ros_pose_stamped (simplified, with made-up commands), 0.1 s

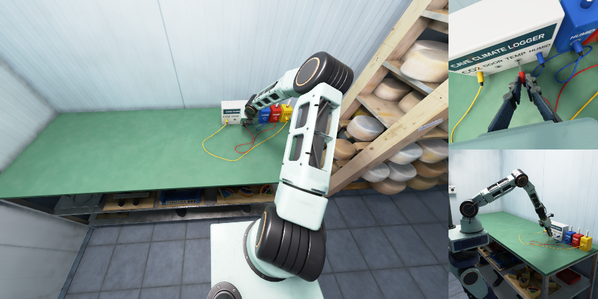R 708 -50 61, 49 -1 -87, -5 -100 -2, 13. Base. Head -4 52. Camera -5 130 718, 61 -4 -79, -7 -100 0
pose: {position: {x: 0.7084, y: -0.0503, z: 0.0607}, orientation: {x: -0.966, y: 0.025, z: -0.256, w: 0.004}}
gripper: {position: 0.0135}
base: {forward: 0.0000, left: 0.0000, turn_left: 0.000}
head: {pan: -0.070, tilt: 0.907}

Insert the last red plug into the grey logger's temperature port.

pose: {position: {x: 0.7173, y: -0.0510, z: 0.0608}, orientation: {x: -0.966, y: 0.024, z: -0.257, w: 0.003}}
gripper: {position: 0.0000}
base: {forward: 0.0001, left: 0.0000, turn_left: 0.000}
